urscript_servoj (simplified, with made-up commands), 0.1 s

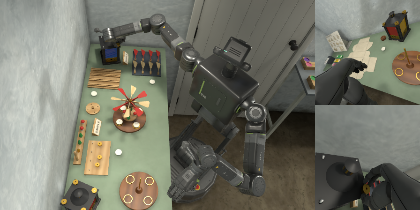R joints 90 105 -106 73 60 -101 127, 74 -780 177, -11 -4 -99, -92 -39 12, 23, tips 13 28 124, 23 66 125, 6 65 125, -9 40 59, -22 40 53. L joints 56 40 -37 116 44 -102 46, 484 203 287, 0 0 -100, -100 0 0, 96, tips 15 12 123, 21 -106 124, 4 -106 125, -13 -107 122, -28 -104 102. Torso joints 364. Base. Camera 939 374 1521, -45 -37 -81, -74 67 10
right: servoj([1.5669, 1.8245, -1.8497, 1.2816, 1.0448, -1.7610, 2.2149])
right: rq_move(194)
right: set_thumb([0.013, 0.028, 0.124])
right: set_index([0.023, 0.066, 0.125])
right: set_middle([0.006, 0.065, 0.125])
right: set_ring([-0.009, 0.040, 0.059])
right: set_little([-0.022, 0.040, 0.053])
left: servoj([0.9707, 0.6947, -0.6521, 2.0180, 0.7621, -1.7810, 0.7950])
left: rq_move(0)
left: set_thumb([0.015, 0.012, 0.123])
left: set_index([0.021, -0.106, 0.124])
left: set_middle([0.004, -0.106, 0.125])
left: set_ring([-0.013, -0.107, 0.122])
left: set_little([-0.028, -0.104, 0.102])
set_torso([0.364])
set_base([0.000, 0.000, 0.0000])

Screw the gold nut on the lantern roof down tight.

right: servoj([1.5079, 2.0004, -1.8120, 1.5632, 0.8692, -1.5247, 1.9622])
right: rq_move(186)
right: set_thumb([0.013, 0.026, 0.124])
right: set_index([0.023, 0.067, 0.125])
right: set_middle([0.006, 0.066, 0.124])
right: set_little([-0.022, 0.040, 0.054])
left: servoj([0.9692, 0.6944, -0.6532, 2.0180, 0.7602, -1.7797, 0.7954])
set_base([0.000, 0.000, 0.0001])
